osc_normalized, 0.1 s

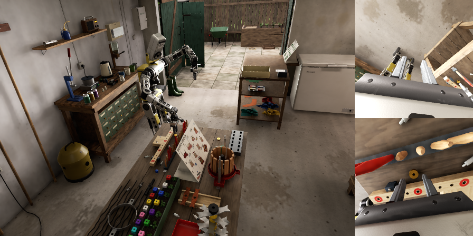R 438 -498 824, 0 0 -100, 2 -100 0, 44. L 449 130 1098, -1 0 -100, 46 -89 0, 38. Base. Camera 1118 -2064 1966, -33 80 -51, 94 34 -7

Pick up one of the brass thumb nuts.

[-0.002, 0.001, -0.084, 0.000, 0.000, 0.000, 0.20, 0.000, 0.000, 0.000, 0.000, 0.000, 0.000, 0.30, 0.000, 0.000, 0.000]
